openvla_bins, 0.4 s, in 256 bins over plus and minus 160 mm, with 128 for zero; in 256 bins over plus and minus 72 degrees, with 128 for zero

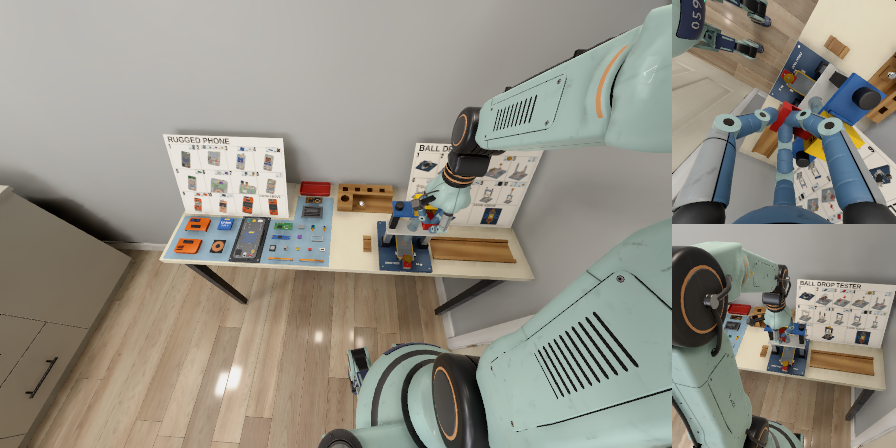R 245 -2 573, 1 60 80, 6 -80 60, 6, tips 0 -16 146, 7 5 145, -6 5 145. Base. Camera 744, 0 -55 -84

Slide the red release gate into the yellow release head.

129 114 137 128 128 128 0 128 128 128 128 128 128 128 128 128 128 128 128
